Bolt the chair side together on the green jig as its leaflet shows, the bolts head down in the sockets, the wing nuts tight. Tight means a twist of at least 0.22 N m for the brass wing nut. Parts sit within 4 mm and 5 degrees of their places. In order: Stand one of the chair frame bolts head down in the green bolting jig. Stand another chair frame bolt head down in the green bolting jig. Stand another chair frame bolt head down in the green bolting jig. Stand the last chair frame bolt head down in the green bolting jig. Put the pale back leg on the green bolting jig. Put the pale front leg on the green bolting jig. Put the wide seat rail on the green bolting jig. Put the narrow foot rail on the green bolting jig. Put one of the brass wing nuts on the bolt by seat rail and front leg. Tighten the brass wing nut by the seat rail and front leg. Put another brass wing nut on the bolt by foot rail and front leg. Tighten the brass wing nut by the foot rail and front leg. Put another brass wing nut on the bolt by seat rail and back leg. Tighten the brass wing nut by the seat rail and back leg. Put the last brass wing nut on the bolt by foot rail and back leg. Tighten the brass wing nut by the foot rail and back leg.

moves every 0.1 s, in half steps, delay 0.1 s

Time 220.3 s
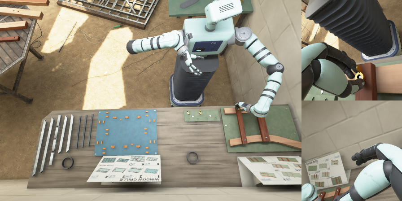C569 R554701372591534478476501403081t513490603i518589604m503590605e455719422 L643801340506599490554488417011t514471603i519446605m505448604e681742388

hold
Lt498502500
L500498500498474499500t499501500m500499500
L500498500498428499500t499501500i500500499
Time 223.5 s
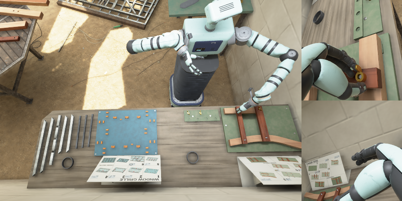C569 R554701372591535478477501403081t513490603i518589604m503590605e455719422 L644801340512599507585486550020t513477604i520444605m505445605e699732404

L495494503501614503500
L494496504500614500500i500503500
L496496507500614500500e437516449
L497496508500612500500e434506451
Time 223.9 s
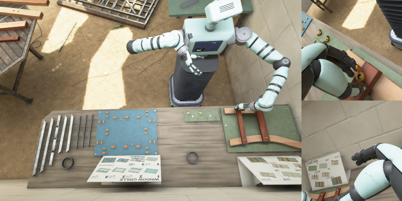C569 R554701372591535478476501403081t513490603i518589604m503590605e455719422 L643801340512599496594487467020t513477604i520444606m505445605e691740395

L498496506501602498500
L499496504501560498500
L501496503501520498500i499502499
hold
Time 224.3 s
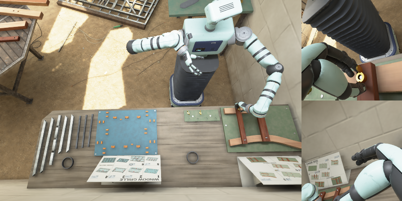C569 R554701372591534478476501403081t513490603i518589604m503590605e455719422 L642801341506599490552488416020t512477604i520445606m505445605e681741388

L501496503
L499494502498490499500i500501499
L500484500498448499500t500498500
L500476500500406500500
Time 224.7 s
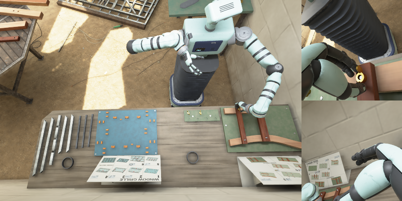C569 R554701372591534478477501403081t513490603i518589604m503590605e455719422 L642801340507599489553487416019t512477604i519446605m505445605e681741388

L503472499500390500500t500499500i501499501
L506474500500388500500t501501500i501498501e558472547
L506482500499386502500e555466550
L504492499499386502500i500499500e545466547
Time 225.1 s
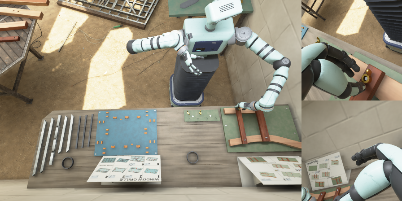C569 R554701372591534478477501403081t513490603i518589604m503590605e455719422 L643796340514599497596486478018t512476604i520445605m505445605e692737396

L504496499499386502500
L504496501497388501500
L503496503497390501500
L503496505499392502500
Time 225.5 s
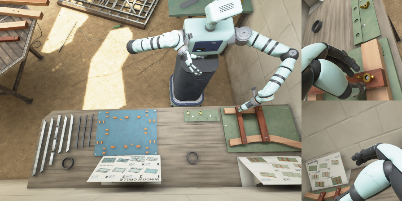C569 R554701372591534478477501403081t513490603i518589604m503590605e455719422 L644795340511599508579486559020t513477604i520444605m505445605e700728405

L503496505499390502500
L503498505498388499500
L501498504498388499500
L501496504498388499500
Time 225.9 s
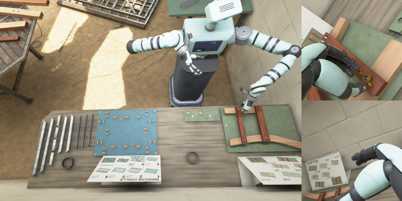C569 R554701373591535478477501403081t513490603i518589604m503590605e455719422 L644795341501599514509486599020t513477604i520444605m505445605e698722405

L501496504499386497500e443476449
L500500506499394496500
L501518504499436496500
L501534503499486497500
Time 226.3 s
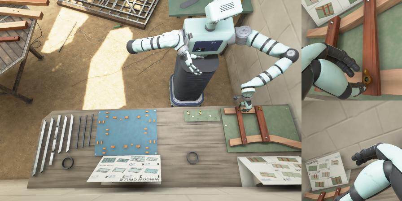C569 R554701372591534478476501403081t513490603i518589604m503590605e455719422 L644796341490599509432486572020t513477604i520444605m505445605e688718395

L502526501500544500500
L503508499500590500500
L503498499500608500500
L500496500500614500500e547512543
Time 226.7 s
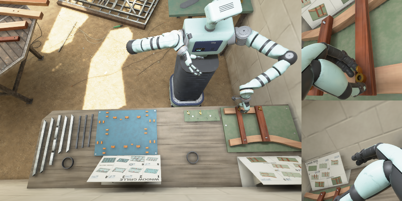C569 R554701372591534478477501403081t513490603i518589604m503590605e455719423 L644801341494599512453487587020t513477604i520444605m505445605e691723397

L498498499500612500500
L498496499499610502500t498499500i500501500
L498496499499606502500i500502500
L498496499499604502500e504530499
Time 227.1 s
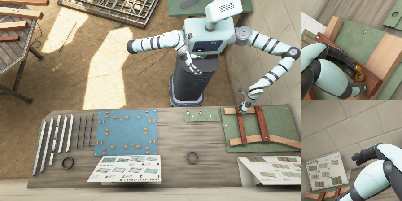C569 R554701372591535478477501403081t513490603i518589604m503590605e455719422 L644801341505599513534486593021t514477605i520443605m505445605e699725404

L497496501499606502500
L497496501499612502500t498499500
L495496503501614503500
L494496504501614503500i500502499
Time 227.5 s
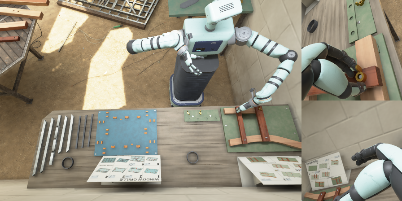C569 R554701372591535478476501403081t513490603i518589604m503590605e455719422 L644801340513599505591486539020t513477605i520444606m505445605e698733403

L496496505499614502500i500503499
L496496505500614500500
L496496505500614500500t499500499e434512451
L498496506500612500500
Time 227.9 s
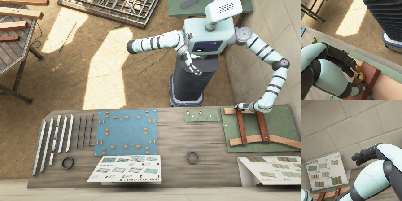C569 R554701372591535478476501403081t513490603i518589604m503590605e455719422 L643801340511599494589487456020t512477605i520444605m505445605e689741394

L498494506501578498500
L499496504501534498500
L501496503
Li499501500
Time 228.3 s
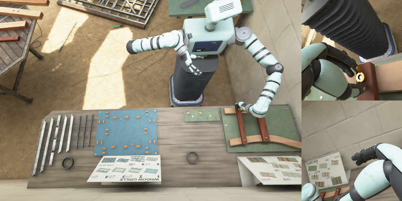C569 R554701372591534478477501403081t513490603i518589604m503590605e455719422 L642801341506599489551487415020t512478604i520445605m505445605e680741388

L501496503500498500500t500501500i499500500
L500488500505466504500t500498500i500501500m500501500
L503478499510420508500t502484496i499507498m500507498
L504474499508394509500t503472489i499513495m500513494e557484538
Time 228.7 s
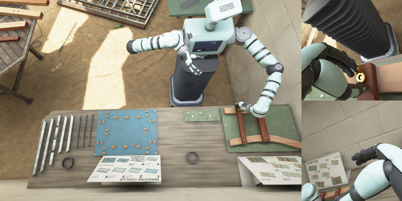C569 R554701372591534478477501403081t513490603i518589604m503590605e455719422 L642800340506599491560489420020t512478604i519445605m505445605e681741388

L506474500502388507500t504469485i498516494m499515493
L506480500501386504500t499510503i501494502m500496502
L506490502501386504500t499516507i501494503
L506496502499388504500e549460556
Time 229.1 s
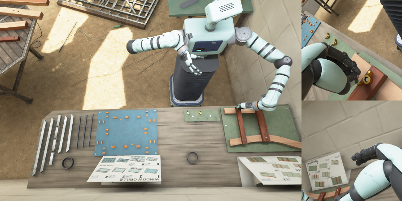C569 R554701373591534478477501403081t513490603i518589604m503590605e455719423 L643796340506600500599494491000t514458598i519452603m504455601e695737399

L504496501497388501500
L503496503497394503500
L500496506497406503500t500501500
L499498508497412501500
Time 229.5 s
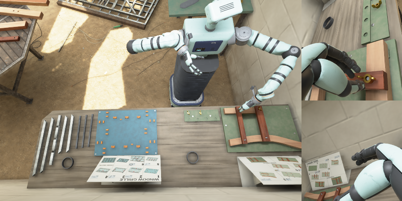C569 R554701372591534478477501403081t513490603i518589604m503590605e455719422 L644796340503600503573495568014t513474605i520447605m505447605e702727409

L500496506497408501500
L499496504496404501500
L499496502496398499500
L499496504496392499500
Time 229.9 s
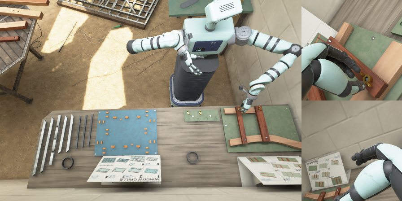C569 R554701372591535478477501403081t513490603i518589604m503590605e455719422 L644796341500600503511497599014t513474605i520447605m505447605e701724407

L498496506495388496500
L498498506497390495500e418484430
L499512504499426496500
L499528504499474496500
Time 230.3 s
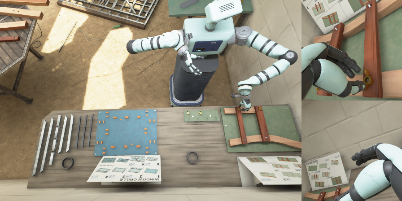C569 R554701372591535478476501403081t513490603i518589604m503590605e455719422 L644796341498600501434498575014t513474605i520447605m505447605e689723395

L501526503499530497500
L504510501500578500500
L506498502500600500500
L504496501500606500500
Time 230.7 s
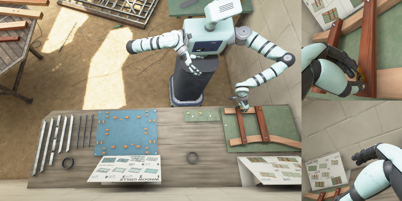C569 R553701372591534478477501403081t513490603i518589604m503590605e455719422 L644801341500600501447499585015t513474605i520447605m505447605e691726396

L501498498500608500500e546496551
L500498500499608502500
L500498500499596502500t498499499
L500496500499582502500t498499499i500502499
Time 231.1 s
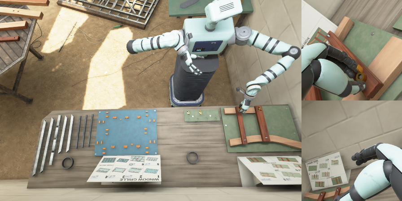C569 R554701373591535478477501403081t513490603i518589604m503590605e455719422 L644801341501600502524498597016t514475605i520446606m505447605e701726407

L501494498499576502500i500503499
L499496497499578502500e505544497
L498496499499584502500t497499499i500504499
L497496501499592502500
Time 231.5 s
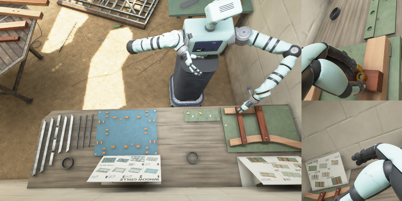C569 R554701372591534478477501403081t513490603i518589604m503590605e455719422 L644801340502600501575498566016t515475604i520446605m505447605e702728408

L496496501499600502500i500504499
L496496501499604502500t495498500i500505499
L495496503500606500500t494497500
L494496504500594500500t492496500i500506499e434534444
